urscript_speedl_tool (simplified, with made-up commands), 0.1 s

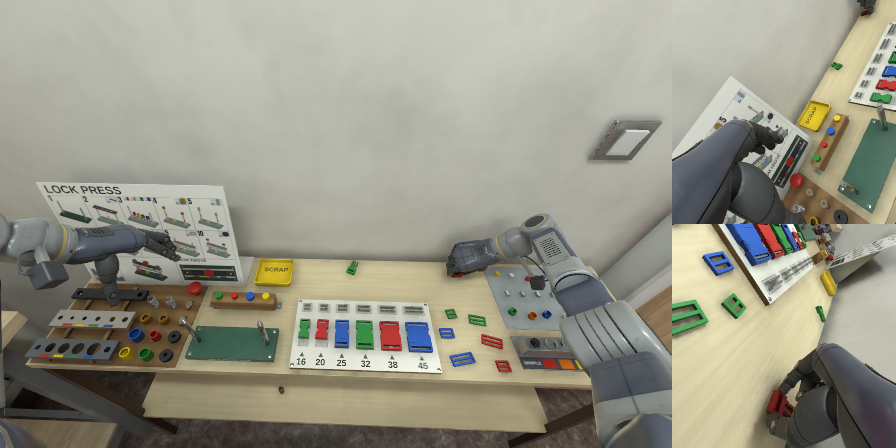R 341 665 483, -3 95 30, -100 -1 -9, 13, tips 15 27 124, 15 65 125, 6 44 72, -10 40 64, -21 39 57. L -348 436 309, 0 100 0, -54 0 -84, 96, tips 15 12 123, 21 -106 124, 4 -106 125, -13 -107 122, -28 -104 102. Base. Camera 1481, 0 70 71, 100 0 0

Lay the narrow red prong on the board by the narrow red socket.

right: speedl(in_tool([-0.010, -0.001, -0.023, 0.00, 0.00, 0.00]), a=5)
right: rq_move(255)
right: set_thumb([0.000, 0.000, 0.000])
right: set_index([0.000, 0.000, 0.000])
right: set_middle([0.000, 0.000, -0.011])
right: set_ring([0.000, 0.000, -0.013])
right: set_little([0.005, 0.000, -0.012])
left: speedl(in_tool([0.000, 0.000, 0.000, 0.00, 0.00, 0.00]), a=5)
left: rq_move(0)
left: set_thumb([0.000, 0.000, 0.000])
left: set_index([0.000, 0.000, 0.000])
left: set_middle([0.000, 0.000, 0.000])
left: set_ring([0.000, 0.000, 0.000])
left: set_little([0.000, 0.000, 0.000])
set_base([0.000, 0.000, 0.00])
